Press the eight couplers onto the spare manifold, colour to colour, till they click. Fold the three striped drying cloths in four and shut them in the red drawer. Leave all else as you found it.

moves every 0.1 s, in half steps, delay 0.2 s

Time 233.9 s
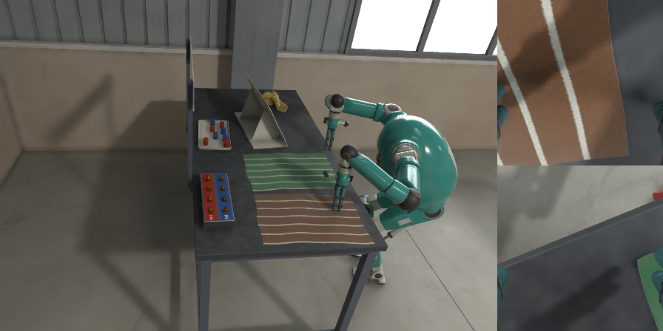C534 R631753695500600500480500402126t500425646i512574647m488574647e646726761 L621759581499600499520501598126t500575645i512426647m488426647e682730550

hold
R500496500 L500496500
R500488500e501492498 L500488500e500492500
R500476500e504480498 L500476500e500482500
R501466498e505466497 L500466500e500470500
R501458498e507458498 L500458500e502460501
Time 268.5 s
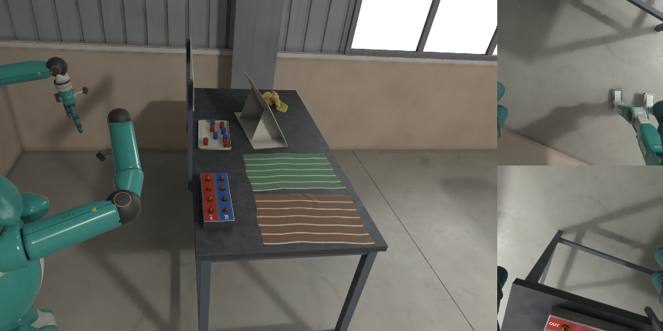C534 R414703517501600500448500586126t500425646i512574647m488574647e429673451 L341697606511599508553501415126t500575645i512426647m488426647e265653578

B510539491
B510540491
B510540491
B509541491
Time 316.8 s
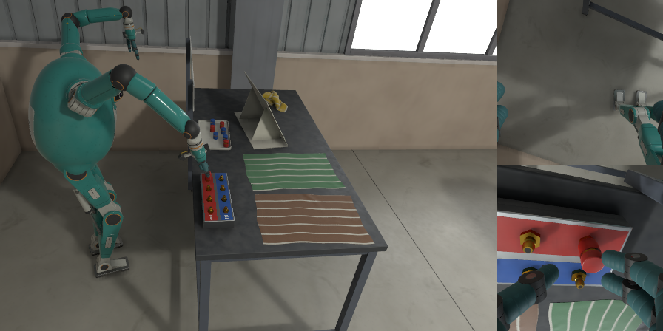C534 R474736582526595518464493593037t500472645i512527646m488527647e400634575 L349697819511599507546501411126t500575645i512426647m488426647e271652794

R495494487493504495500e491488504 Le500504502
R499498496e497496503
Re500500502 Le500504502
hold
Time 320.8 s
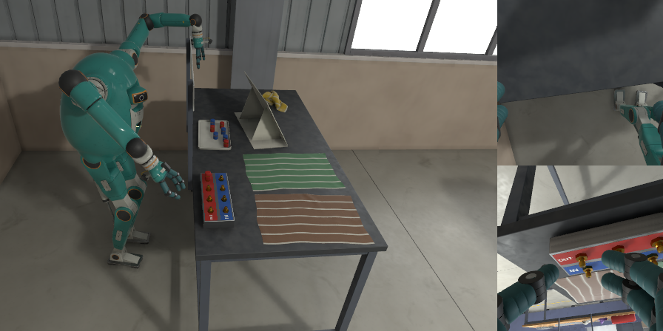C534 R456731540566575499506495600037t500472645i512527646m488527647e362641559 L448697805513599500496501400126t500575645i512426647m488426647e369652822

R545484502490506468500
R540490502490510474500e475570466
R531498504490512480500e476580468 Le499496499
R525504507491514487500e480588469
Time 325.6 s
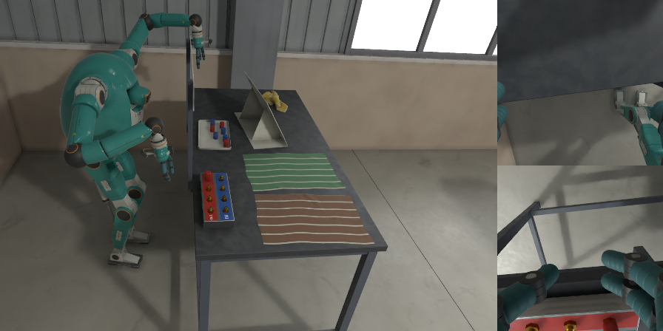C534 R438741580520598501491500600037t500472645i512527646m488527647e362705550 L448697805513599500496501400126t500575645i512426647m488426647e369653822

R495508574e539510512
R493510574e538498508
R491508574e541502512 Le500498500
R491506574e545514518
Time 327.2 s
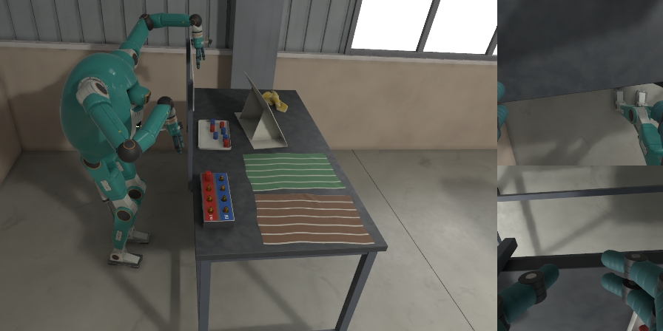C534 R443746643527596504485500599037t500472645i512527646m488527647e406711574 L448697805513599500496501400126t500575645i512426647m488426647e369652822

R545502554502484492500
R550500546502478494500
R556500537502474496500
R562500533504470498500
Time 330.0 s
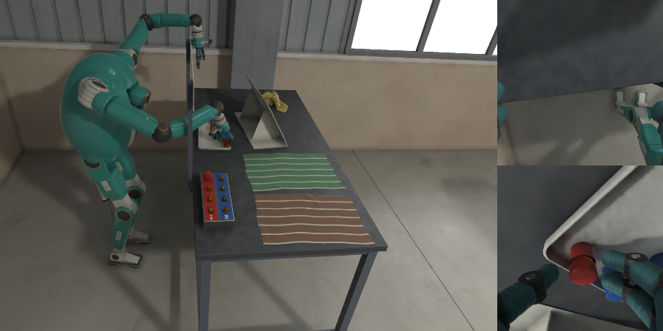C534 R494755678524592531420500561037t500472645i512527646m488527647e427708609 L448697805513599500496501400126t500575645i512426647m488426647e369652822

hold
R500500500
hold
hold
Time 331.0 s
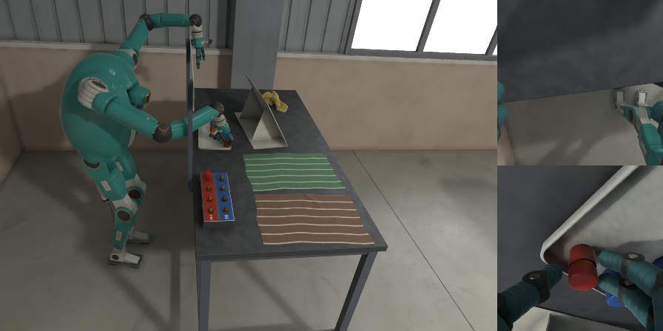C534 R495756678524592531420500561029t500477645i512523646m488522647e427708609 L448697805513599500496501400126t500575645i512426647m488426647e369652822

Rt500505500i500496500m500494500
Rt500505500i500496500m500494499
Rt500499500i500496500m500499499
Ri500496500
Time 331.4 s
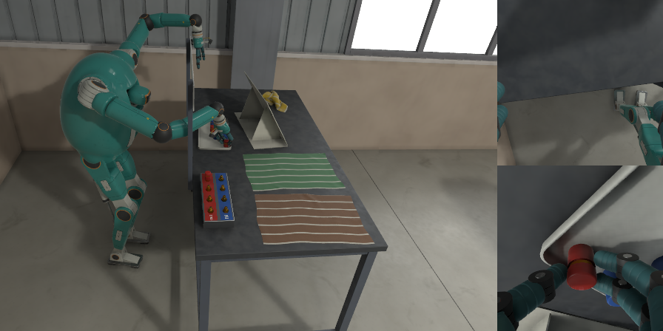C534 R495756678524592531420500561020t500481646i512519646m488518647e427708609 L448697805513599500496501400126t500575645i512426647m488426647e369652822

Rt500499499i500496500
Rt500501499i500501500
Rt500513496i500494498m500491498
Rt500523490i500486494m500483494
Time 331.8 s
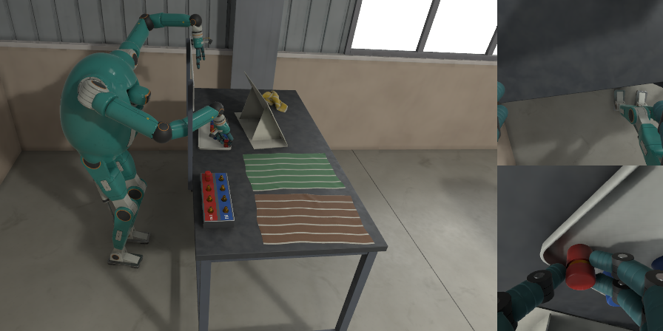C534 R495756678524592531420500561021t500479645i512516647m488517647e427708609 L448697805513599500496501400126t500575645i512426647m488426647e369652822

R498492500t500530485i500478490m500477490
R496476498502498502500t500527486
R484462495502500502500i500478490m500476489
R467458490500502500500
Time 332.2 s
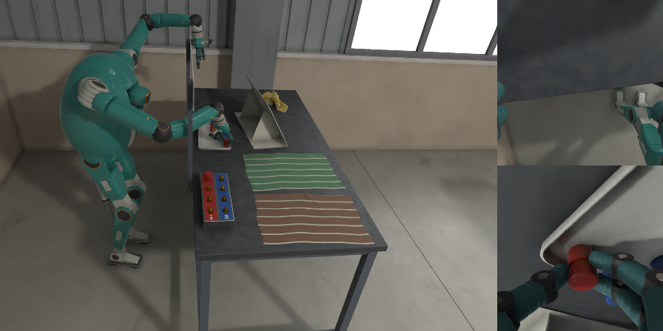C534 R494754678523592531420500560015t500484644i512516646m488517647e427707609 L448697805513599500496501400126t500575645i512426647m488426647e369652822

R453466484500510500500
R445478477500520502500
R441492473498528502500
R438498469498532502500
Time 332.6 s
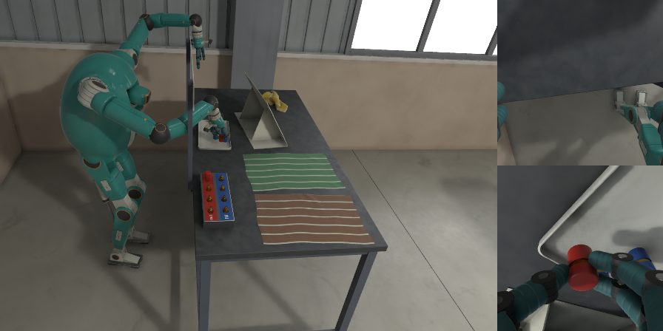C534 R485747675525592530425499566015t500484644i512516646m488516646e424707600 L448697805513599500496501400126t500575645i512426647m488426647e369652822

R438500467498532504500
R440502467498530504500
R440502469498530502500
R440502469498532502500
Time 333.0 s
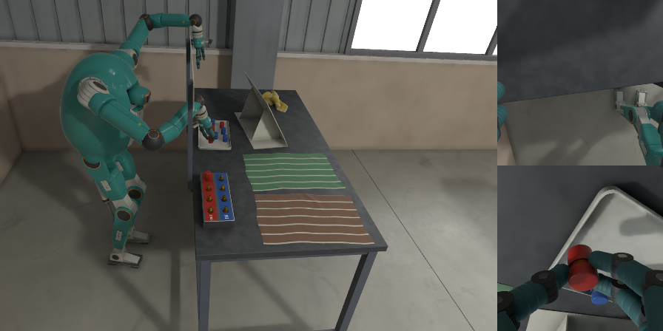C534 R472746668530593522443499582015t500484644i512516646m488516646e419710591 L448697805513599500496501400126t500575645i512426647m488426647e369652822

R438502469498532502500
R438502469498530504500
R440502465498530504500
R444502463498530504500
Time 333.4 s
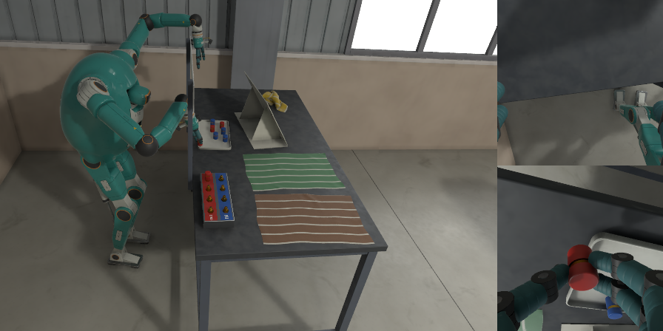C534 R459747661533593514463499593015t500484644i512516646m488516646e414713585 L448697805513599500496501400126t500575645i512426647m488426647e369652822

R450500456498526504500
R456498448498516508500e474480455
R459498438499510512500e469462441
R461496432499508512500
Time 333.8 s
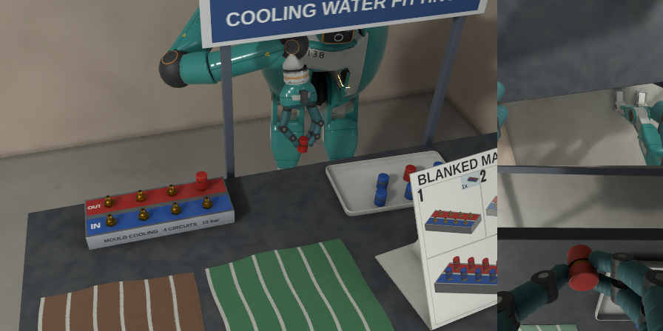C540 R530703518511595469595499531015t500484644i512516646m488516646e453669548 L683654536502599487400501492126t500575645i512426647m488426647e690609617

R428498528512508503500
R428496526512508505500
R426496522512508505500
R425496514510508503500
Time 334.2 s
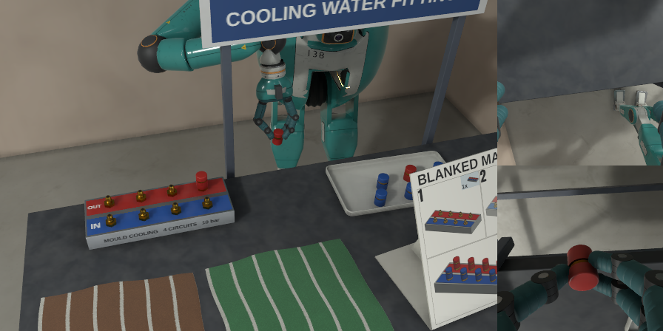C540 R514703525507597477597499525015t500484644i512515646m488516646e439662556 L683654536502599487400501492126t500575645i512426647m488426647e690610617

R425496504
R426494494502502502500
R425492486t500525488
R425492482e461466557
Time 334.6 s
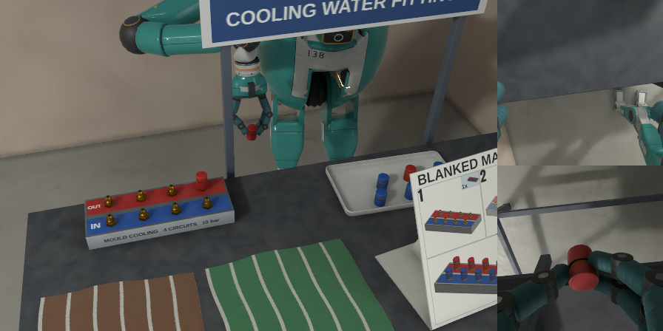C540 R498702526505598481598499521015t500484644i512515646m488516646e427654568 L683654536502599487400501492126t500575645i512426647m488426647e690610617

R423494480e466466556 Le498494502
R423494480e470458552
R425494480e476456546
R427488478500500500500 Le500500500
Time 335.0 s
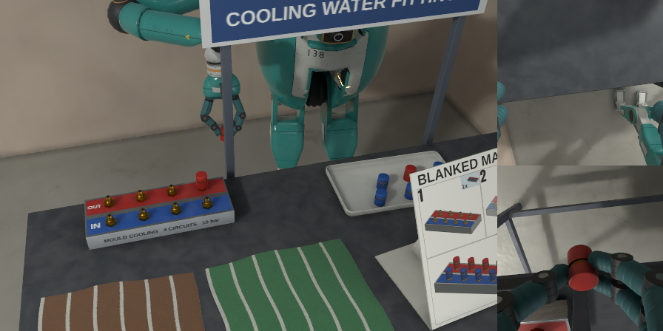C540 R481700522505598481598499521015t500484644i512515646m488516646e420646580 L683654536502599487400501492126t500575645i512426647m488426647e690609617

R428490472
R435490465496498500500
R439486457494498500500
R444484451492498499500
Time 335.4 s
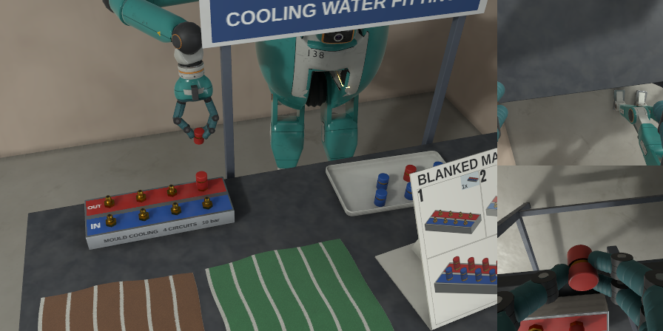C540 R466698516505598480598499521015t500484644i512515646m488516646e417638587 L683654536502599487400501492126t500575645i512426647m488426647e690609617

R448484446492496497500
R446486444492496497500
R448488444492504497500
R448490444494514496500
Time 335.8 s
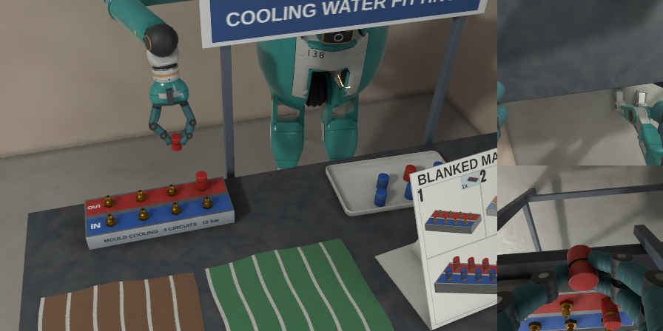C540 R453695505507597475597499524015t500484644i512515646m488516646e417638587 L683654536502599487400501492126t500575645i512426647m488426647e690609617

R446492446496522496500
R444494446496528494500
R444496446496530494500
R444496446496532494500
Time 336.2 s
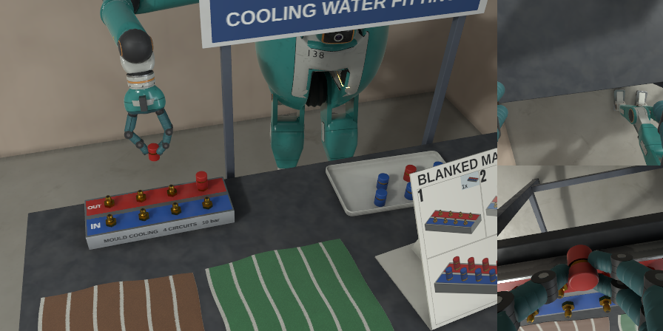C540 R441693493507596471599496509015t500484644i512515646m488516646e419642582 L683654536502599487400501492126t500575645i512426647m488426647e690609617

R446496444496532494500
R448496444499530492500
R452498442498526494500
R459500437496520496500m500475488
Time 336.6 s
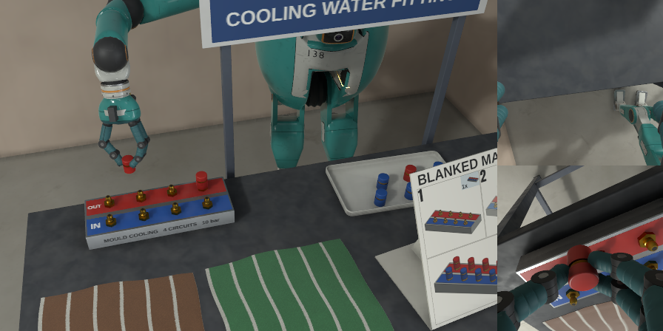C540 R429692480506595469599490486015t500484644i512515646m488516646e423646573 L683654536502599487400501492126t500575645i512426647m488426647e690609617

R472502442498514498500
R490504451
R498502468
R501500486
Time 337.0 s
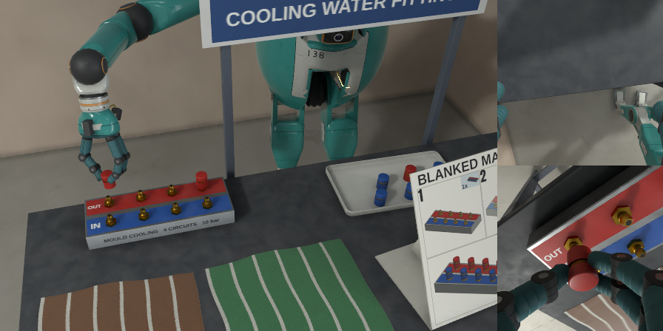C540 R423693468505594467596487476015t500483644i512515646m488516646e431648561 L683654536502599487400501492126t500575645i512426647m488426647e690609617

hold
hold
hold
hold
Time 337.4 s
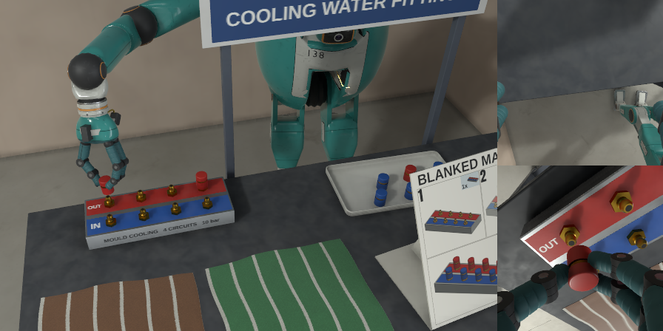C540 R423693467504594467596487476015t500483644i512515646m488516646e432648559 L683654536502599487400501492126t500575645i512426647m488426647e690609617

R498504500
R496508502500500502500
R496512504500500504500
R496514504500500504500
R496512502
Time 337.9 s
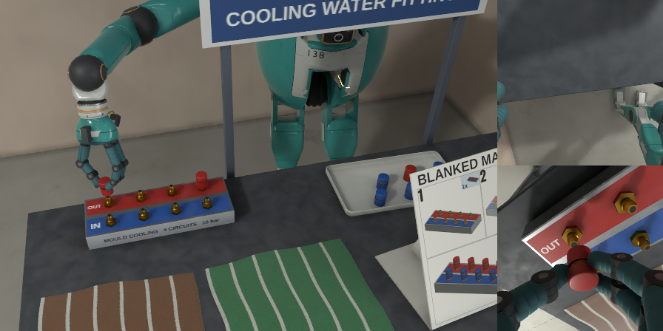C540 R422694467503594467596489476015t500483644i512515646m488516646e432648560 L683654536502599487400501492126t500575645i512426647m488426647e690609617

R498510502
hold
hold
hold
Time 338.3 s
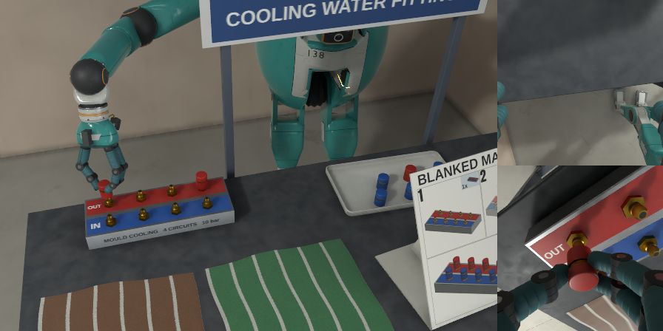C540 R422696467502594467597490476015t500483644i512515646m488516646e432649560 L683654536502599487400501492126t500575645i512426647m488426647e690609617

R500502500
R500504500
R502508500
R500508500
R500508500
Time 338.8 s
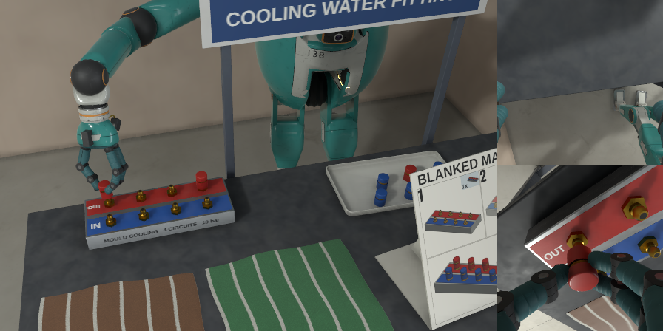C540 R422697467502594467597490476015t500483644i512515646m488516646e432649560 L683654536502599487400501492126t500575645i512426647m488426647e690609617

R500508502
R500508500t500524489i500478490
R500506500
R500506500
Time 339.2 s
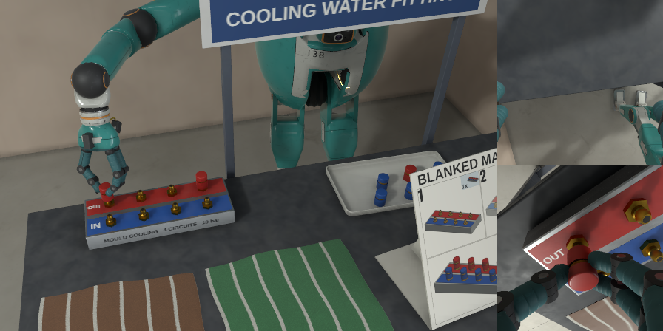C540 R422699467502594467597490476015t500483645i512515646m488516646e432650560 L683654536502599487400501492126t500575645i512426647m488426647e690609617

R500506500
R500506500
hold
hold
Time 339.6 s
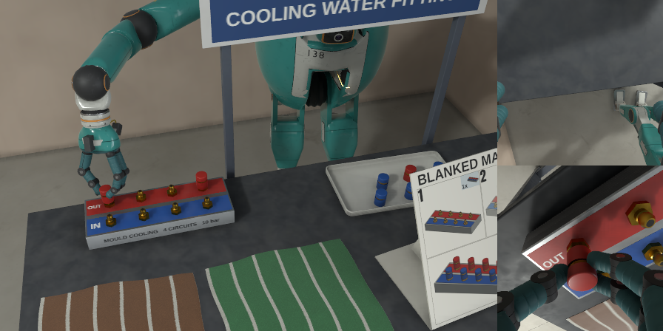C540 R422700467502594467597490476015t500483645i512514646m488515646e432651560 L683654536502599487400501492126t500575645i512426647m488426647e690609617

hold
R500502500
R500508500
R500512500
R500514500
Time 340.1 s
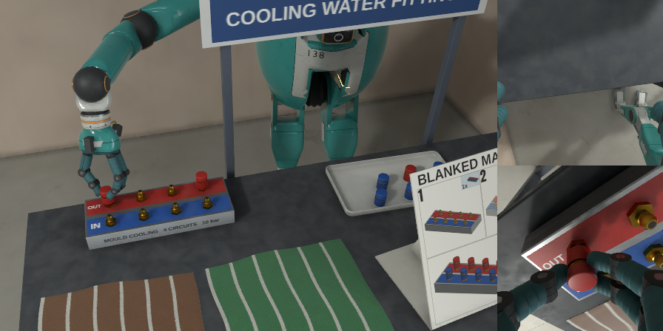C540 R422701467502594467597490476015t500483645i512514646m488515646e432651561 L683654536502599487400501492126t500575645i512426647m488426647e690609617

R498516500
R498520500
R498522500
R498524500
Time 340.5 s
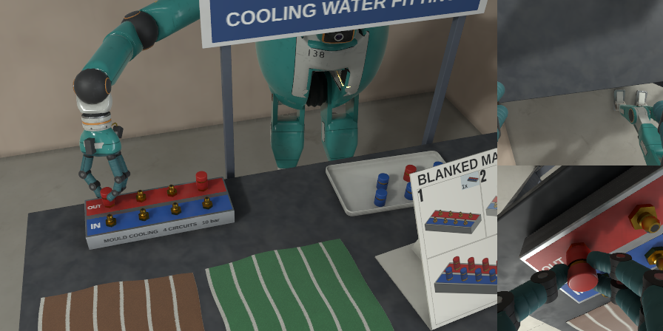C540 R422702467502594466597490476015t500483645i512514645m488515646e432652561 L683654537502599487400501492126t500575645i512426647m488426647e690609617

R498526500
Rt500527486i500481492m500478491
R498528500504500500500
hold
hold
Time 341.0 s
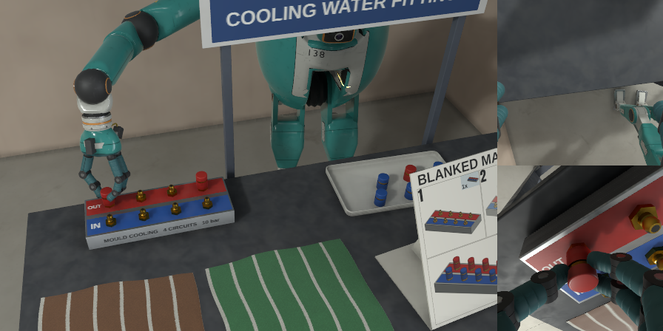C540 R422702467502594466597490476014t500484644i512515645m488516646e432652561 L683654537502599487400501492126t500575645i512426647m488426647e690609617

hold
R498510498502500500500
R498514500
R500512500
R500508500
R498506500
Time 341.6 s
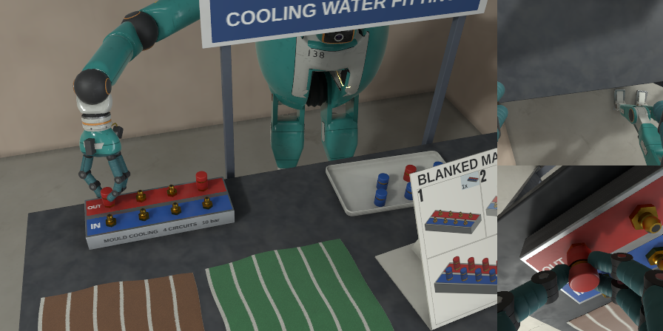C540 R422702467502594466597490476014t500484644i512515645m488516646e432652561 L683654536502599487400501492126t500575645i512426647m488426647e690609617

R498504500
hold
hold
R500504500
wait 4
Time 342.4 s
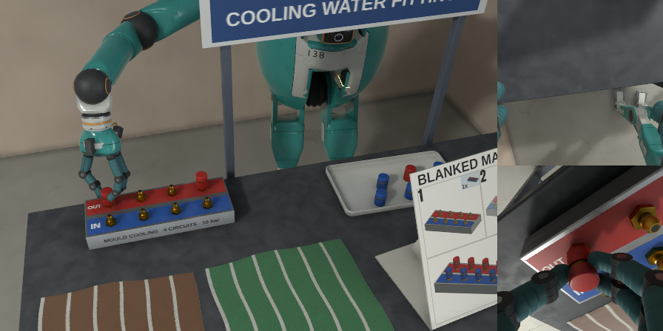C540 R422702467502594467597490476015t500484644i512515646m488516647e432652561 L683653536502599487400501492126t500575645i512426647m488426647e690609617

R498500500
R500498500
hold
hold
hold
hold
hold
hold
hold
R500498500
R500496500
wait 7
R500500500
hold
hold
hold
hold
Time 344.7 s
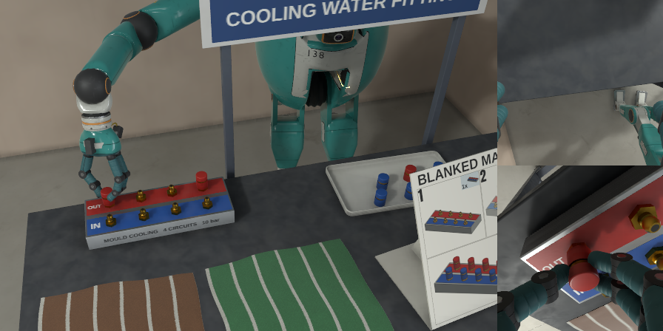C540 R422702467502594467597490476015t500484644i512515646m488516647e432652561 L683654536502599487400501492126t500575645i512426647m488426647e690609617

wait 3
Rt500519491i500485494m500484493
Rt500506498i500496499m500495499
Rt500499500i500501500m500501500
Rt500498500i500502500m500502500
Rt500497500i500503500m500503500
Rt500496500i500505500m500505500
Rt500491500i500509500m500509499
Rt500493500m500507499
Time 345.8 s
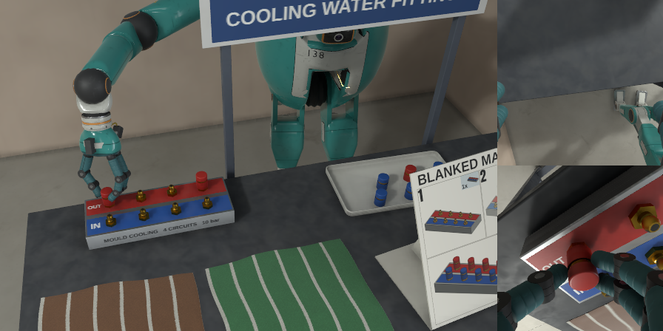C540 R422702467501594467597490476023t500480645i512519646m488520647e432652561 L683654536502599487400501492126t500575645i512426647m488426647e690609617

hold
Rm500501500
hold
hold
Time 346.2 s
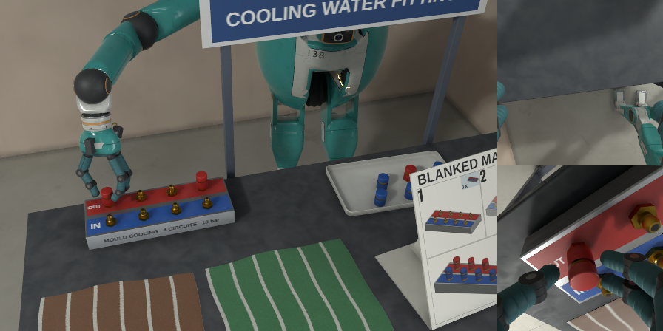C540 R422702467501594467597490476037t500473645i512527646m488527646e432652561 L683654536502599487400501492126t500575645i512426647m488426647e690609617

R500482504
R499462510
R502454530
R510462549502498500500
R521476560502490502500
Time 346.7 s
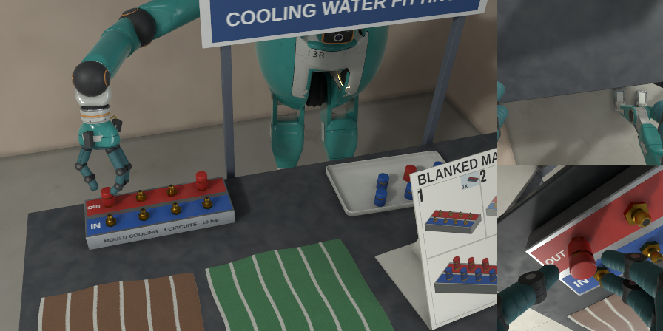C540 R422696470501594467597490476037t500473645i512527646m488527646e429649564 L683654536502599487400501492126t500575645i512426647m488426647e690609617

R535488561502482504500
R546496560504476504500
R554498554504472504500
R556502551504468504500
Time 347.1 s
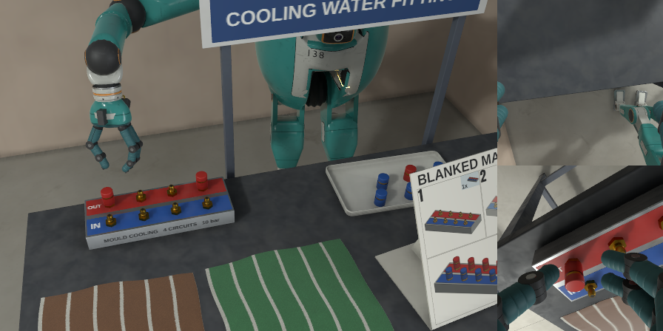C540 R429692483502595468599493487037t500473645i512527646m488526646e422646576 L683654536502599487400501492126t500575645i512426647m488426647e690609617

R556504549504468506500
R558502549504468506500
R558502551504470506500
R556506552504476504500
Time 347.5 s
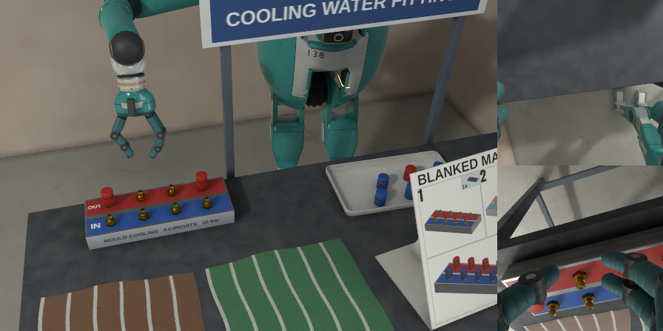C540 R442693494505596471599498510037t500473645i512527646m488526646e418642583 L683654536502599487400501492126t500575645i512426647m488426647e690609617

R556510554506484502500
R556512556508492503500
R558516559510500503500
R558516559510502501500
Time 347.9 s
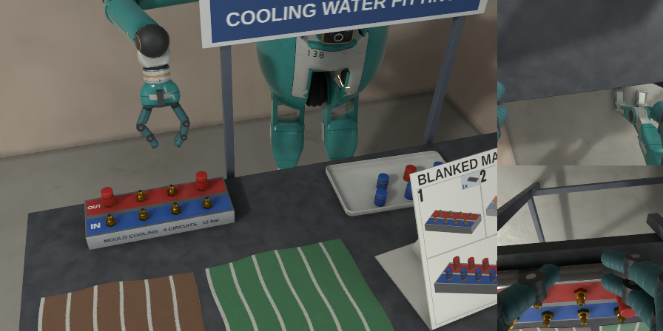C540 R455695506505597475597501523037t500473645i512527646m488526646e417639587 L683654536502599487400501492126t500575645i512426647m488426647e690609617

R560516555510502501500
R565514545506502500500
R571512536
R576510528
